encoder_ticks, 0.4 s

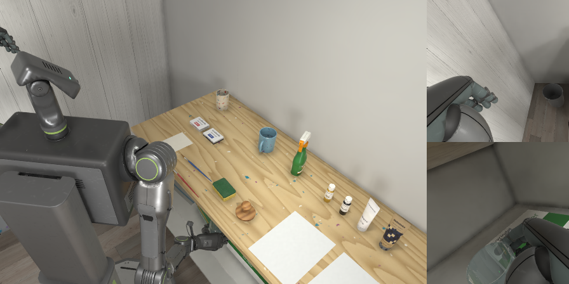R joints -26 -1 79 85 36 8, 329 -426 590, 85 -10 -52, -13 -99 -2, 70, tips 18 11 148, 25 98 149, 5 99 149, -15 97 144, -33 95 130. L joints 22 136 124 119 -54 37, 444 408 1391, 0 0 -100, -100 0 0, 114, tips 18 13 147, 25 -124 148, 5 -124 149, -15 -125 145, -33 -123 122. Torso joints 789. Camera -589 -519 2015, 73 9 -68, 13 -99 1
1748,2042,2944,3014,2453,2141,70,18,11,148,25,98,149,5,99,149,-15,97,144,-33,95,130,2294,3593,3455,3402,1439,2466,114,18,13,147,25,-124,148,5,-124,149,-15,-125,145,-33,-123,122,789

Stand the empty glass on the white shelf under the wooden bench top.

1853,2012,2820,3070,2628,2163,55,19,39,144,25,83,148,5,90,148,-14,92,144,-33,96,130,2295,3592,3455,3401,1437,2466,114,18,13,147,25,-124,148,5,-124,149,-15,-125,145,-33,-123,122,789
